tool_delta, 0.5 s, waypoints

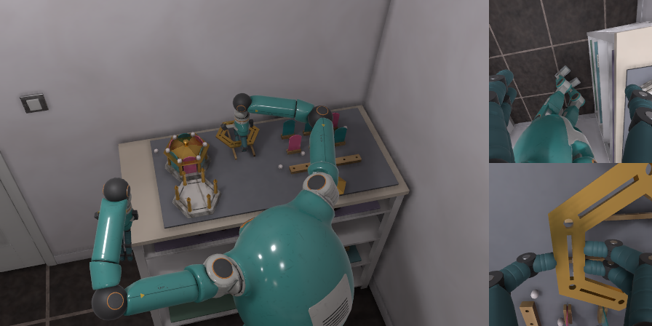R 9 1592 1461, 0 100 -1, -23 0 97, 24, tips 0 -22 128, 12 20 131, -12 20 131. L -339 1395 888, 0 100 -1, -1 1 100, 126, tips 0 75 145, 12 -74 147, -12 -74 147. Base. Camera 1682, 1 76 65, 100 -1 0

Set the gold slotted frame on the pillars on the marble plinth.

R558431431500500500485t500523487i500478486m500477486 L500500500500500500500 B500500500
